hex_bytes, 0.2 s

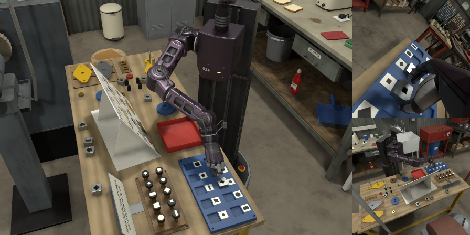R 159 979 847, -1 100 -1, 32 -1 -95, 44, tips 12 9 105, 20 66 106, 5 65 105, -8 35 48, -18 34 44. Base. Camera 1843, 0 65 76, 100 -1 0

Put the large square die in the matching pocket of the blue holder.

7AF7CE6567FD8047C879280081E8017FE7E380B8017E680A80080080080B7FD819800800800
